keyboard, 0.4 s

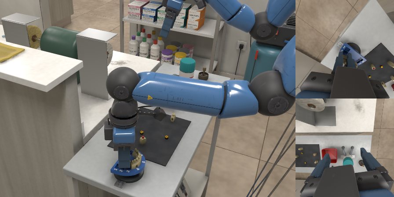R 86 399 1107, -24 97 6, 25 0 97, 94. L -40 563 587, 0 100 0, -7 0 100, 14. Base. Camera 632, 2 54 84, 100 -4 0

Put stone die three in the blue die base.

L> d2 f5 x6
